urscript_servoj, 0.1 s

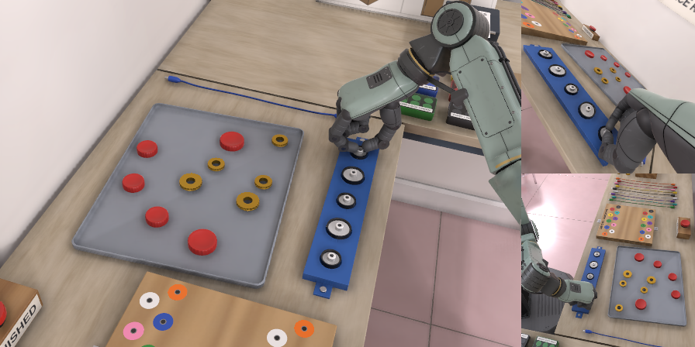R joints 75 9 106 36 -102 -63, 310 -392 19, 0 0 -100, 100 0 0, 0, tips 22 42 129, 25 67 131, 8 54 76, -13 51 68. Torso joints 618. Camera 563 356 681, -8 -72 -69, -100 6 5
servoj([1.3163, 0.1574, 1.8556, 0.6369, -1.7780, -1.1029])
rq_move(255)
set_thumb([0.022, 0.042, 0.129])
set_index([0.025, 0.067, 0.131])
set_middle([0.008, 0.054, 0.076])
set_ring([-0.013, 0.051, 0.068])
set_torso([0.618])

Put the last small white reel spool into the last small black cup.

servoj([1.3155, 0.1574, 1.8635, 0.6377, -1.7838, -1.0974])
set_thumb([0.022, 0.041, 0.129])
set_index([0.025, 0.068, 0.131])
set_middle([0.008, 0.053, 0.076])
